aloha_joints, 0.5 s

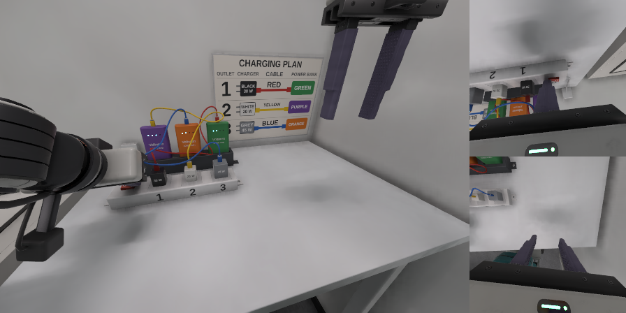R joints 151 25 -119 64 -41 115 36, 420 -210 215, -1 0 -100, 0 -100 0, 59. L joints 142 48 -114 134 -105 81 95, 476 212 53, 76 14 -64, -19 98 -1, 0. Torso joints 113. Base. Head -3 26. Camera 161 -5 263, 90 -5 -44, -5 -100 0
[2.474, 0.841, -1.987, 2.345, -1.839, 1.421, 1.667, 0.00, 2.637, 0.433, -2.084, 1.124, -0.718, 2.006, 0.625, 0.46, 0.113, 0.000, 0.000, 0.000, -0.054, 0.457]

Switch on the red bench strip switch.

[2.548, 0.851, -1.906, 2.319, -1.672, 1.483, 1.601, 0.12, 2.637, 0.433, -2.084, 1.124, -0.718, 2.006, 0.626, 0.46, 0.113, 0.000, 0.000, 0.000, -0.055, 0.457]
